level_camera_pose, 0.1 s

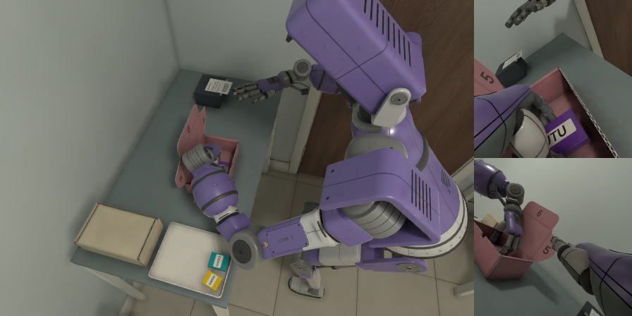R 60 833 812, -54 82 -19, -77 -57 -29, 29, tips 55 104 74, 27 141 100, 4 153 102, -18 145 97. L -85 904 578, 0 100 0, -17 0 -99, 50, tips 15 -15 124, 21 -79 125, 4 -80 125, -12 -80 122. Base. Camera 1670, 0 83 56, 100 1 0
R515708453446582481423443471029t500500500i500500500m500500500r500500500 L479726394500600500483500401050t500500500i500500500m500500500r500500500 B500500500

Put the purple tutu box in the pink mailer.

R515708453446582481423443471028t501500501i500499500 L479730394500600500483500401035t500490499i500506500m500502500r500502500
